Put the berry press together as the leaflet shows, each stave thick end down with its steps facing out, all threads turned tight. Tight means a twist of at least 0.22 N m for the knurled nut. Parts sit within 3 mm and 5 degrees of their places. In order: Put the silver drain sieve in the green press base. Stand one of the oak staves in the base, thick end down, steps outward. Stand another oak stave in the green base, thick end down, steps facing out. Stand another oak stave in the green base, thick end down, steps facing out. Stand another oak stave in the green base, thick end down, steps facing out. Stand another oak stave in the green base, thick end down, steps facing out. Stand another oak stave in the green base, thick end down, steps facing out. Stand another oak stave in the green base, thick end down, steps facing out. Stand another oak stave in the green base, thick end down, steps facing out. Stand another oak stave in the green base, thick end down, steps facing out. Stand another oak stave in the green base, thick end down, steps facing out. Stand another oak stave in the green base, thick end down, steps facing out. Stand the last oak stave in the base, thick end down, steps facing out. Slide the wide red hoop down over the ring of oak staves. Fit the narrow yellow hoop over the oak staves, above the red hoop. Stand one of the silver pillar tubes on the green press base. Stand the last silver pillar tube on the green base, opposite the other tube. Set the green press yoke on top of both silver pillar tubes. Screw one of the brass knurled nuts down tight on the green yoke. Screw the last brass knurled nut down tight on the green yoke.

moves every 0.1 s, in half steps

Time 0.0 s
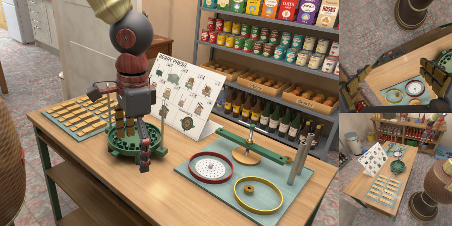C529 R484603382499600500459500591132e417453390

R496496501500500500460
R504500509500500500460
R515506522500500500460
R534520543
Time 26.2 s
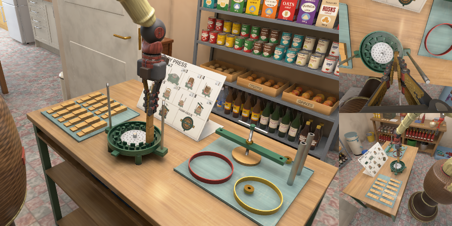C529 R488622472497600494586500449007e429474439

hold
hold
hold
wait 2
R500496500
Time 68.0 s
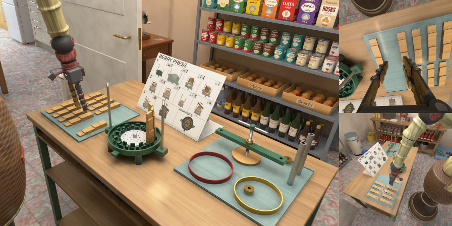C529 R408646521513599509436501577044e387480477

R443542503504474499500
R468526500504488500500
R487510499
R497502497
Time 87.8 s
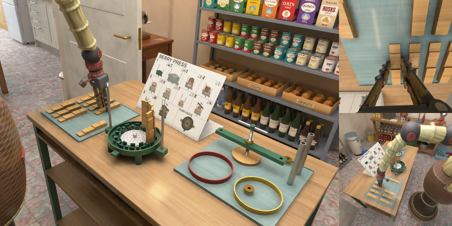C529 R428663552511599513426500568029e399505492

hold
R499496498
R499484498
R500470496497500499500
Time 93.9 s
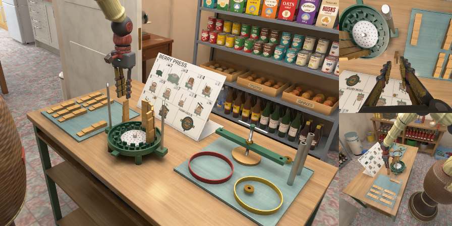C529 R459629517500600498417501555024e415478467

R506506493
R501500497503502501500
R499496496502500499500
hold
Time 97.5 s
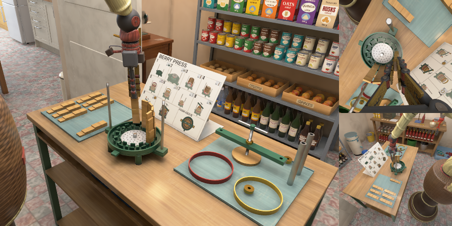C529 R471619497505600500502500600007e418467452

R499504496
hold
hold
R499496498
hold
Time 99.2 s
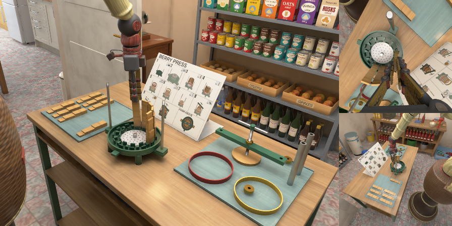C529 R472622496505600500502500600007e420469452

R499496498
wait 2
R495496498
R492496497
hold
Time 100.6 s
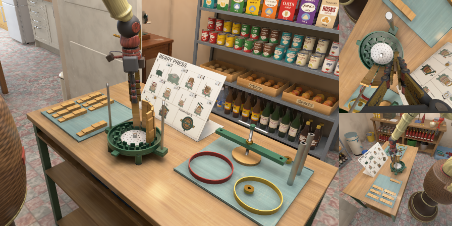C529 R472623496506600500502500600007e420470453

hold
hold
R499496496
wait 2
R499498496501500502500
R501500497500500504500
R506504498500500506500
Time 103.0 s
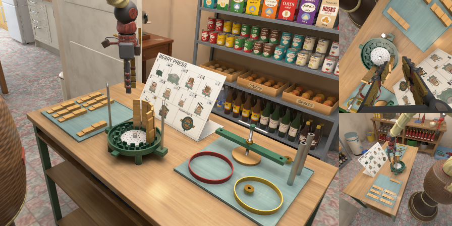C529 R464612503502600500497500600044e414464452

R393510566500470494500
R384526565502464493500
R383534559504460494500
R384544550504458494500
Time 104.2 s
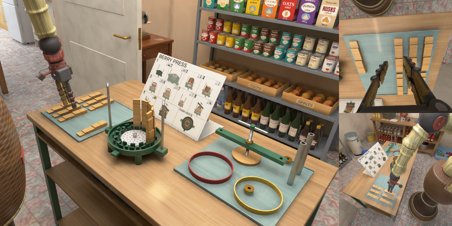C529 R392650531512599512427501568044e377483482

R467538498
R486516497
hold
hold
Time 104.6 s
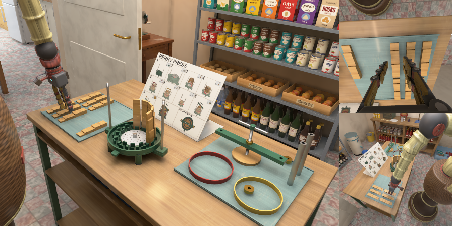C529 R390654531512598513427500568044e374488482

hold
R499508498
R502520499
R504532499
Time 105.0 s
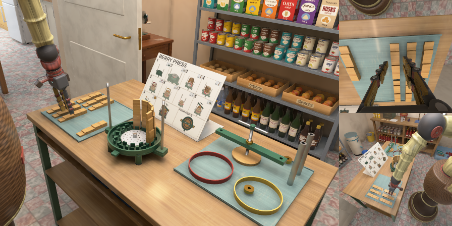C529 R390657531512598513427500568044e375490483

R505536502500498500500
R502530499
R501518502502500499474
hold
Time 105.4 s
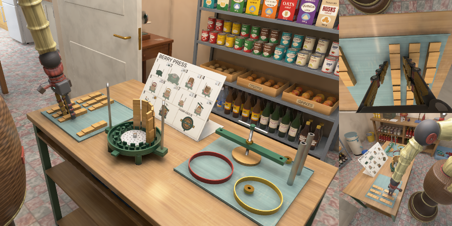C529 R391664532512599513427500568044e376497485

R499498496
hold
hold
hold
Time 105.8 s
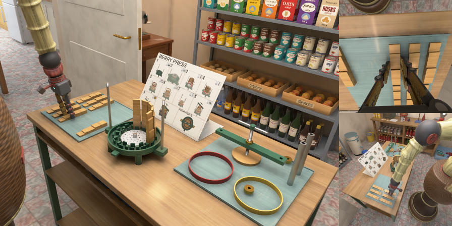C529 R391664532512598513427500568029e376497485

hold
hold
R499494496
R500484496
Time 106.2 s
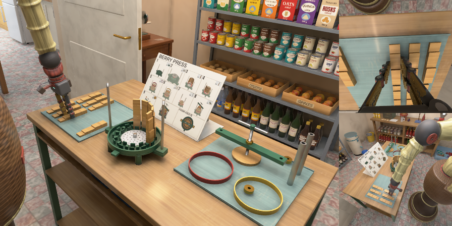C529 R391663532512598513427500568028e376497485

R503470497497498499500
R517458493490492497500
R534452489480486497500
R554456485464474497500
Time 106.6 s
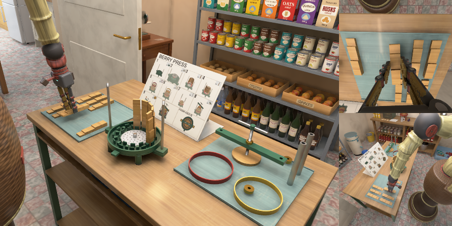C529 R396654531513599504421508561028e378489487

R564460483448462494500
R565462481441458493500
R564462481441458493500
R564466481443458492500
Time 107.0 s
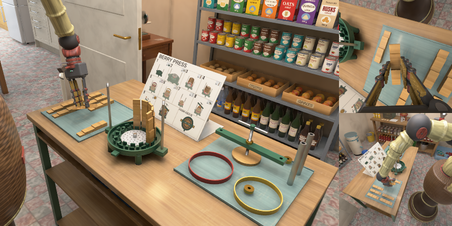C529 R411647528520592468408529525028e383493493

R564470483442456490500
R564474483442456490500
R565476485442454490500
R567478484442454490500
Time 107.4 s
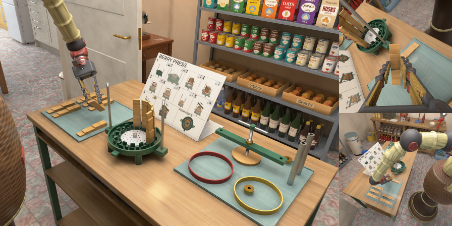C529 R425642525540571442408535480028e383507500

R567480484442456490500
R569486484442456490500
R571490485442454490500
R573498484442454490500
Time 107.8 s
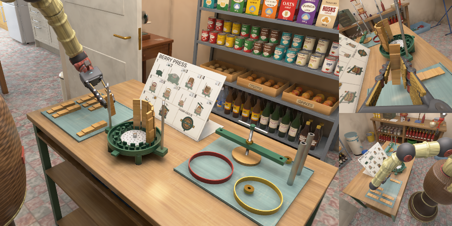C529 R441640522563542435423521439028e383524504

R573506484445456491500
R566520487452462493500
R552530490463468493500
R529530493479480495500
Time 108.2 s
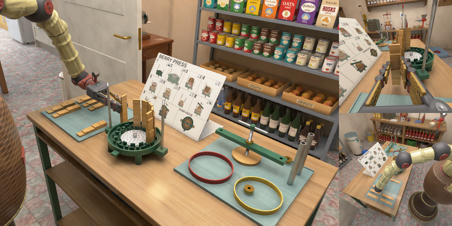C529 R454646520580519443442501419028e385541505

R511522496
R501510497
R499500496500498500500
hold
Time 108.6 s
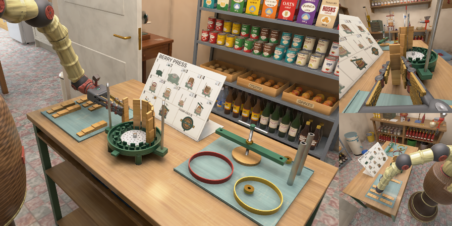C529 R455648520581518444444500417028e385545505

hold
R499502498
R499508498
R499512496
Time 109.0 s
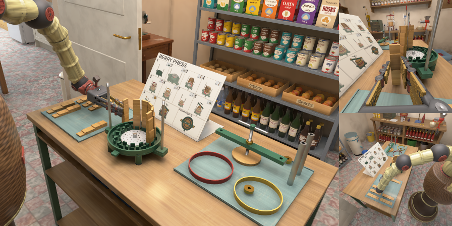C529 R455650520581518444443500418028e385546505

R499510496500500500513
hold
R499498498
hold
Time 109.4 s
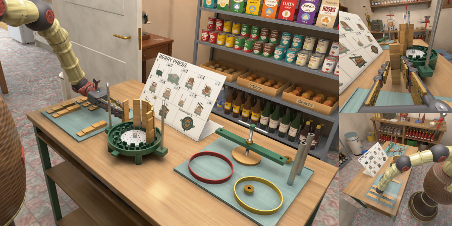C529 R455651520581518444443499418037e385549505

hold
hold
R497496497
R487494505
R477490511502502499500
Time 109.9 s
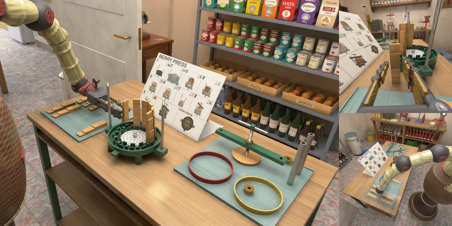C529 R454651521581518444443500418041e384549505

R468482517509506501500
R466476518516514502500
R472464515530526505500
R480458508544538508500
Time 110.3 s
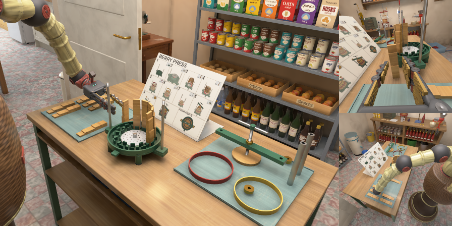C529 R447647525574526439435509425041e382543506

R488452503554546511500
R496452495556548510483
R503454492554548511500
R507458491554548511500
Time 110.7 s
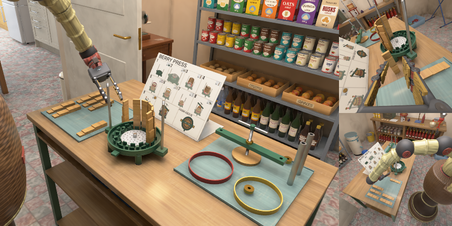C529 R446638525549557434413527458041e391520502

R511458489554548511500
R514460486554546511500
R519464484555546513500
R523466482556546512500
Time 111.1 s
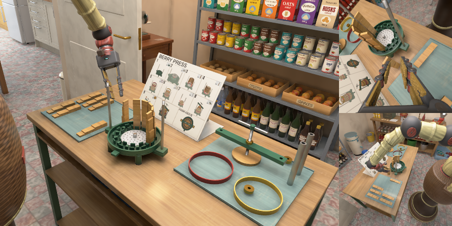C529 R449631523523584451404528502025e401496489

R529470480556548510500
R530478478554546511500
R534490476552544512500
R534502478547540510500
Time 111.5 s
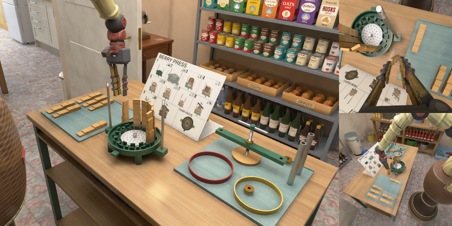C529 R455627519505599483410511543024e411480472

R526508483533528507500
R515510488519516503500
R506506493510508503500
R500502496503502501500
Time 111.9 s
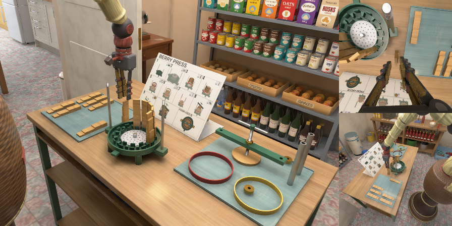C529 R459629517500600500418500557024e416478466

Re508502510
hold
hold
R499504496
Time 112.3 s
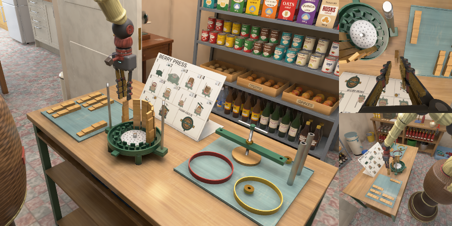C529 R459630517500600500418500557024e417477466

R497514497
R495526498
R497530499
R497526499
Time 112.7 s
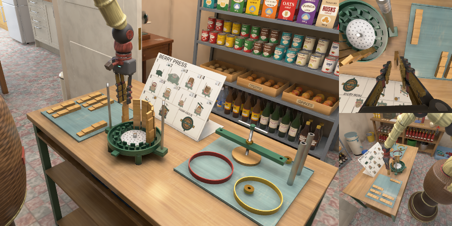C529 R459635517500600499418500557024e418481468

R499514498502500499476
R499504496
hold
hold
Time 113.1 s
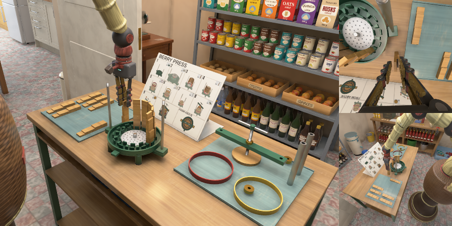C529 R459638517500600500418500557020e418483469

hold
hold
hold
hold
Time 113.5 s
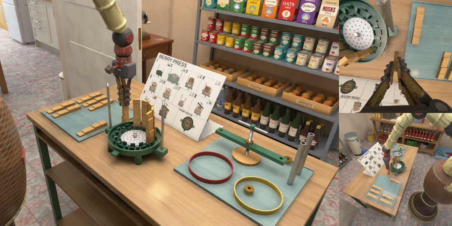C529 R459638517500600500418500557007e419483469

hold
R499484498
R499468496
R497440486502510499500
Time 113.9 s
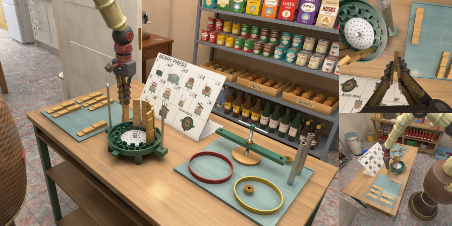C529 R459635517500600500418500557007e418481468

R496418474502522499500
R495408455503536497500
R497414437503546497500
R504440428501544497500
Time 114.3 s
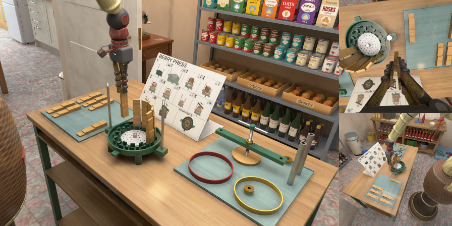C529 R458617509503600503434500575007e412465456

R514470426502538499500
R517500435500526500500
R518518448499514498500
R512522470499506498500
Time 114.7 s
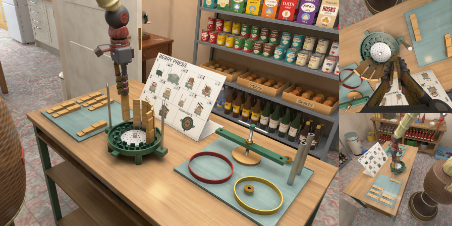C529 R462616495504600503451499587007e413461449

R501518487
R496510495
R496504495
hold
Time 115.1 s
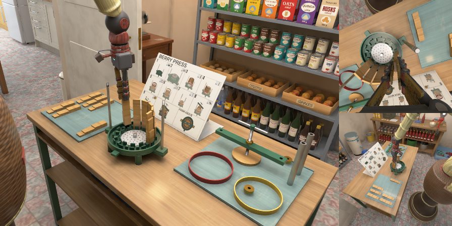C529 R462619494505600503452500588007e414463450

hold
hold
hold
R499498498
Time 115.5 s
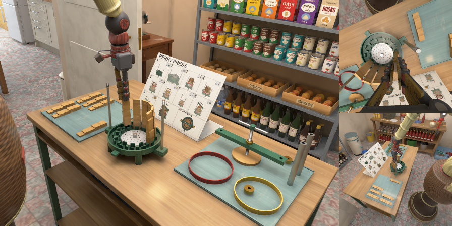C529 R462619493505600503452500588007e415463450

R502500499
R506502498
R507504497
R504504499
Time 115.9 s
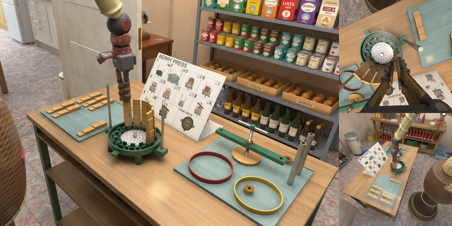C529 R464621494505600503452500588007e416464450

R499504498
R499504498
R499504496
R499496496
